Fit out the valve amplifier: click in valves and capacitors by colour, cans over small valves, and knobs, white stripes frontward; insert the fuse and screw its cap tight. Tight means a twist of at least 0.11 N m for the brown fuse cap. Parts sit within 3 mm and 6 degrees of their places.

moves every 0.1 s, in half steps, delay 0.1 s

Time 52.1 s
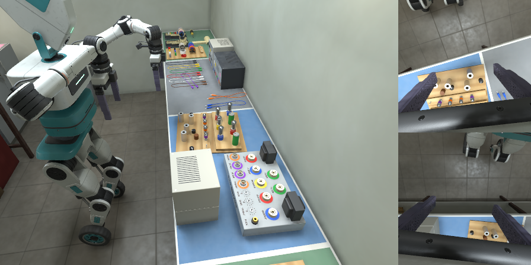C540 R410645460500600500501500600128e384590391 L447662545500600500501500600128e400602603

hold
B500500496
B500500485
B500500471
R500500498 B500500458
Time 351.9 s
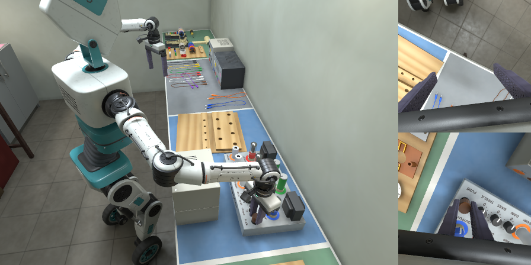C540 R551709371500600500464500593025e477632367 L439662581500600500431500572128e365602590

R500502500500610500500
R500502500500610500500
R500502500500608500500
R500502500500608500500e496504499
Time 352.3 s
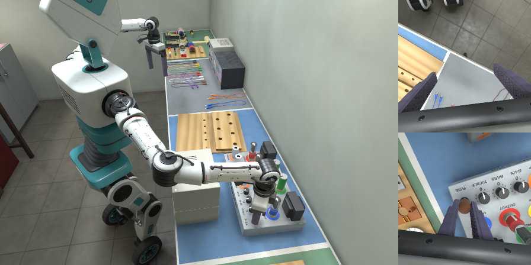C540 R551709371500600500543500590025e477632367 L439662581500600500431500572128e365602590

R500502500500610500500
R500502500500610500500
R500502500500610500500
R500502500500610500500e498504500
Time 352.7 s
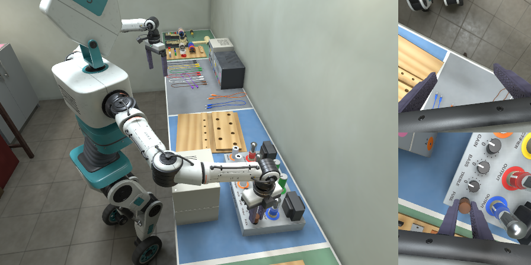C540 R551709371500600500595500530025e476632366 L439662581500600500431500572128e365603590

R500502500500608500500
R500502502500608500500
R500502502500610500500
R500502502500610500500e498504500
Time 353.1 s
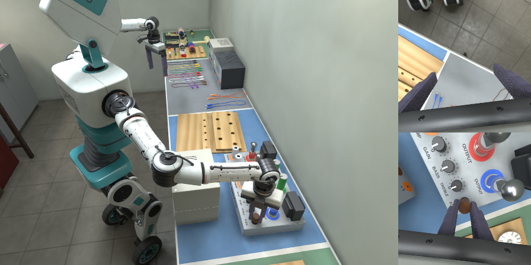C540 R551710371500600500592500460025e477632367 L439662581500600500431500572128e365602590

R500502500500602500500
R500502500500564500500
hold
hold
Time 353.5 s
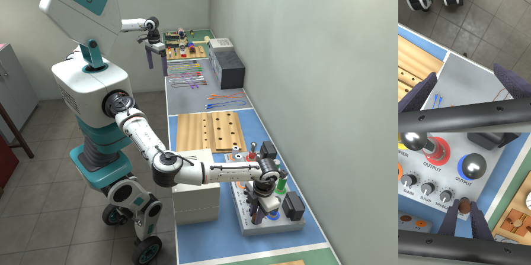C540 R551710371500600500538500408025e477633367 L439662581500600500431500572128e365602590

hold
R500502500500500500510
R500502500500500500508
hold
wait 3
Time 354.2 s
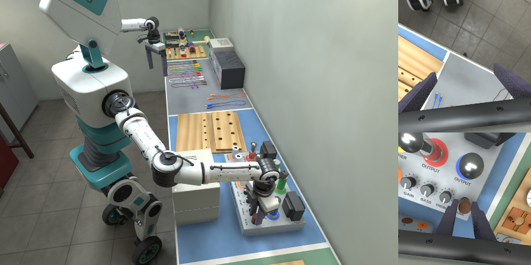C540 R551710371500600499534500406032e476633367 L439662581500600500431500572128e365602590

R500500500500476500500
R500500502500434500500
R502500501500406500500
R502500500500398500500
